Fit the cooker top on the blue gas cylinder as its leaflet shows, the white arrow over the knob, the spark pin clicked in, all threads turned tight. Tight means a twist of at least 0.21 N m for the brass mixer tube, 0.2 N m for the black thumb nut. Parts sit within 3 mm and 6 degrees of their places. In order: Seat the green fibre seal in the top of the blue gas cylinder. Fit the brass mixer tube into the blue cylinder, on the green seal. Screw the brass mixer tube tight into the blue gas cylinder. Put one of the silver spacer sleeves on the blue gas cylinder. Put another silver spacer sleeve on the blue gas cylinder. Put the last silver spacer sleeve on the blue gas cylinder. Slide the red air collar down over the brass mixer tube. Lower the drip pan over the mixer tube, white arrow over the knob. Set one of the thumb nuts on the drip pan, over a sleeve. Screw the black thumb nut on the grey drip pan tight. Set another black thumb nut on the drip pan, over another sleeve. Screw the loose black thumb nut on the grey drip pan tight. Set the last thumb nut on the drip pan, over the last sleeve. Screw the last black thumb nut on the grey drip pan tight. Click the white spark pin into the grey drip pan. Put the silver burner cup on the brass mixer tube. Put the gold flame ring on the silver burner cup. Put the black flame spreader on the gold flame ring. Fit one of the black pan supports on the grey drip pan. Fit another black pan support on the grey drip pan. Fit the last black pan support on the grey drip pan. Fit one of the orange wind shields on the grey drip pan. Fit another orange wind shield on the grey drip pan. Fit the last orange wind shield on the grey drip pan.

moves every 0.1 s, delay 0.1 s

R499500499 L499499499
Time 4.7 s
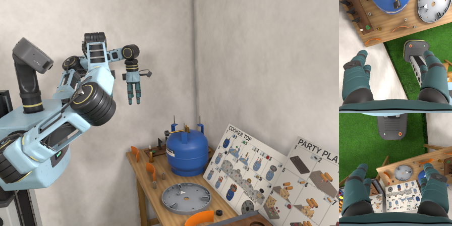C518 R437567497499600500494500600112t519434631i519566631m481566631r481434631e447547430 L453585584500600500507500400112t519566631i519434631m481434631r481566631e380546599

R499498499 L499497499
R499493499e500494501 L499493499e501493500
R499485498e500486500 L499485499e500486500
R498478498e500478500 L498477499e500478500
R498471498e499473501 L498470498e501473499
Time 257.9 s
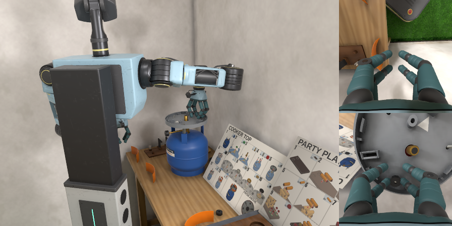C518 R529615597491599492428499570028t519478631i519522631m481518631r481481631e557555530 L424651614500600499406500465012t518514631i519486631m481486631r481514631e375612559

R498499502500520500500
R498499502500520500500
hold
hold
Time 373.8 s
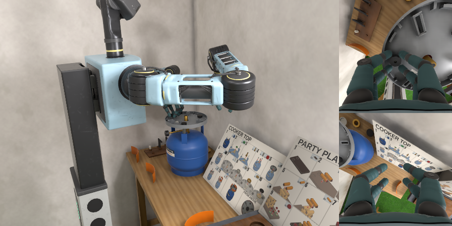C518 R554584529517596521577501436032t519476631i519524631m481524631r481476631e545545442 L499615607500600500581500441013t518514631i519485631m481485631r481514631e427568631

L499499499
hold
Lt500495500i500505500m500505500r500495500
L499500499
Lt500495500i500505500m500505500r500495500
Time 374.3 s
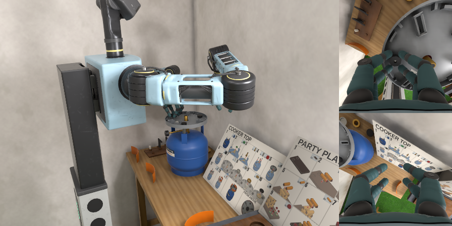C518 R554584529517596521577501436032t519476631i519524631m481524631r481476631e545545442 L499615607500600500581500441009t518512631i519487631m481487631r481513631e427569631

Lt500495500i500505500m500505500r500495500
Lt500495500i500505500m500505500r500495500
Lt500495500i500505500m500505500r500495500
Lt500494497i500509496m500509496r500491496
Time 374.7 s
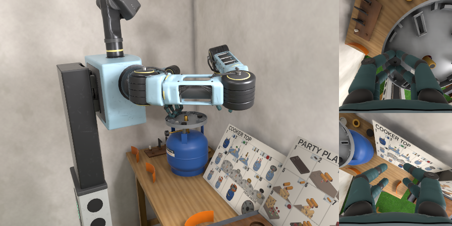C518 R554584529517596521577501436032t519476631i519524631m481524631r481476631e545545442 L499615607500600500581500441000t518507632i519492632m481492631r481507631e427569630

Lt500484490i500525484m500524484r500475484
Lt500479485i500532476m500531476r500468476
Lt500480487m500530478
Lt500480488i500531478m500530479
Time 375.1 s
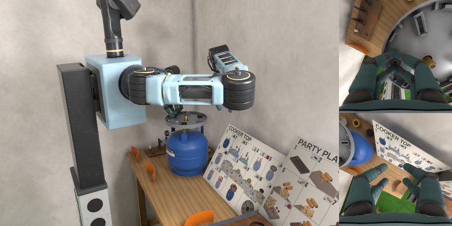C518 R554584529517596521577501436032t519476631i519524631m481524631r481476631e545545442 L499615607500600500581500441000t519502628i519495630m481498628r481504630e427569630

Lt500483490m500527481r500470478
hold
L499499499
L499499499500512500500
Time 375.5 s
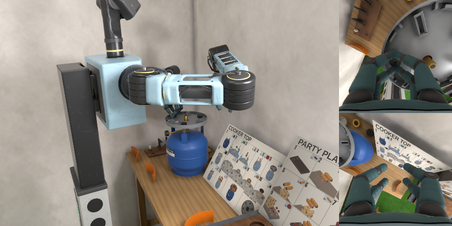C518 R554584529517596521577501436032t519476631i519524631m481524631r481476631e545545442 L499615607500600500581500441000t519501628i519494630m481498628r481504630e427569630

L499499499500535500500
L499499499500557500500
L499499499500570500500e501492503
L499500499500574500500t499482488i500536472m500530477r500465472
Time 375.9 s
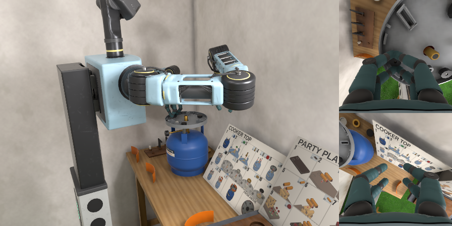C518 R554584529517596521577501436032t519476631i519524631m481524631r481476631e545545442 L499615607500600500542500409000t519500627i519493631m481499628r481505631e427567631

L499500499500575500500t499479486i500539467m500532474r500462468
L499500499500576500500t499477484i500542462m500534469r500459463
L499500500500576500500r500459462
L499500499500576500500m500534470
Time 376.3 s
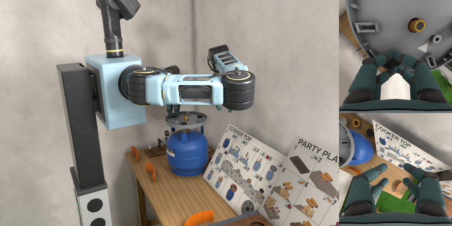C518 R554584529517596521577501436032t519476631i519524631m481524631r481476631e545545442 L499615607500600501469501405000t519500627i519492632m481500627r481506632e427566632

L499500499500576500500
L499500499500576500500
L500500499499576500500
L499500500500575500500
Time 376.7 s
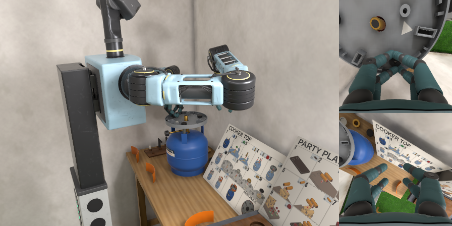C518 R554584529517596521577501436032t519476631i519524631m481524631r481476631e545545442 L499615607500600500404500472000t519499627i519492632m481500627r481507632e426564632

L500500500500575500500
L500500499500576500500e503495501
L500500499500576500500
L500500499500576500500r500457461
